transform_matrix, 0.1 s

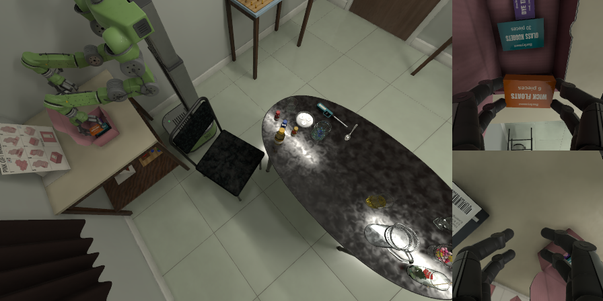R 528 -270 156, 1 14 -99, -73 68 9, 39, tips 18 -27 146, 18 28 147, -18 28 146, -18 -28 147. L 526 83 127, -1 16 -99, -100 7 2, 69, tips 19 45 147, 18 -40 146, -18 -41 146, -18 44 147. Base. Camera 97 1104 1092, -12 -34 -93, -78 61 -13
right matrix: -0.685 -0.729 0.013 0.528 -0.720 0.680 0.138 -0.270 -0.109 0.085 -0.990 0.156; gripper: 0.039; thumb: 0.018 -0.027 0.146; index: 0.018 0.028 0.147; middle: -0.018 0.028 0.146; ring: -0.018 -0.028 0.147
left matrix: -0.076 -0.997 -0.006 0.526 -0.984 0.074 0.159 0.083 -0.158 0.018 -0.987 0.127; gripper: 0.069; thumb: 0.019 0.045 0.147; index: 0.018 -0.040 0.146; middle: -0.018 -0.041 0.146; ring: -0.018 0.044 0.147
base: 0.000 0.000 0.000

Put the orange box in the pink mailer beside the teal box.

right matrix: -0.640 -0.769 0.003 0.528 -0.761 0.634 0.139 -0.277 -0.109 0.087 -0.990 0.158; index: 0.018 0.027 0.147; middle: -0.018 0.027 0.147
left matrix: -0.005 -1.000 -0.003 0.528 -0.990 0.004 0.138 0.067 -0.138 0.003 -0.990 0.128; gripper: 0.055; thumb: 0.019 0.040 0.147; index: 0.018 -0.027 0.145; middle: -0.018 -0.028 0.145; ring: -0.018 0.027 0.145
